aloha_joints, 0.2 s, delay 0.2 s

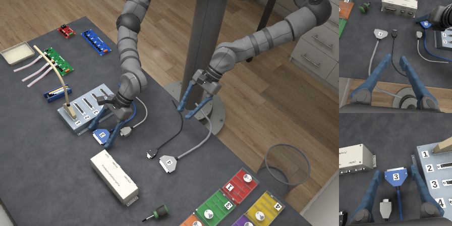R joints 45 20 -30 64 28 -93 -92, 748 -378 20, 47 -44 -77, -68 -74 0, 88. L joints 95 15 -115 87 75 -39 -121, 654 -74 112, 47 -43 -77, -67 -74 0, 26. Camera 1351 -134 1073, -58 0 -82, -11 99 8
[1.654, 0.267, -2.008, 1.523, 1.308, -0.689, -2.118, 0.21, 0.783, 0.341, -0.531, 1.122, 0.489, -1.627, -1.602, 0.71]

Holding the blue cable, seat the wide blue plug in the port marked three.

[1.653, 0.267, -2.008, 1.522, 1.309, -0.689, -2.119, 0.21, 0.782, 0.341, -0.531, 1.123, 0.489, -1.626, -1.602, 0.38]
